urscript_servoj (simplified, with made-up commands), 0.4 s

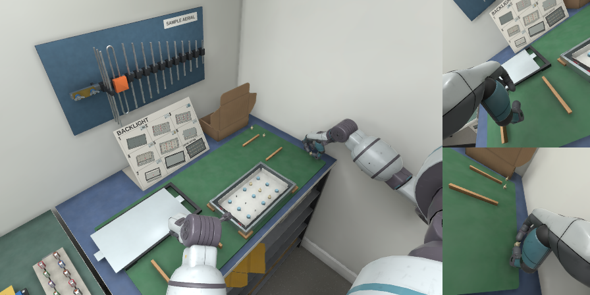R joints 3 38 21 104 32 -69 13, 542 -610 860, 0 1 -100, 94 -34 0, 8, tips 24 38 134, 26 77 136, 9 54 93. L joints 29 39 -29 127 21 -88 43, 575 183 950, 0 -1 -100, -100 1 0, 16, tips 24 -33 133, 26 -84 135, 8 -55 93. Torso joints 550. Base. Camera 162 448 1783, 52 -54 -65, -71 -70 1
right: servoj([0.0516, 0.6575, 0.3618, 1.8147, 0.5605, -1.2119, 0.2242])
right: rq_move(239)
right: set_thumb([0.024, 0.038, 0.134])
right: set_index([0.026, 0.077, 0.136])
right: set_middle([0.009, 0.054, 0.093])
left: servoj([0.5058, 0.6739, -0.5117, 2.2090, 0.3661, -1.5396, 0.7458])
left: rq_move(221)
left: set_thumb([0.024, -0.033, 0.133])
left: set_index([0.026, -0.084, 0.135])
left: set_middle([0.008, -0.055, 0.093])
set_torso([0.550])
set_base([0.000, 0.000, 0.0000])

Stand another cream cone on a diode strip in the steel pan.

right: servoj([0.0515, 0.6590, 0.3624, 1.8133, 0.5615, -1.2142, 0.2233])
right: rq_move(249)
right: set_thumb([0.024, 0.042, 0.133])
right: set_index([0.026, 0.072, 0.136])
left: set_index([0.025, -0.083, 0.135])
left: set_middle([0.008, -0.054, 0.093])
set_base([0.000, 0.000, -0.0001])
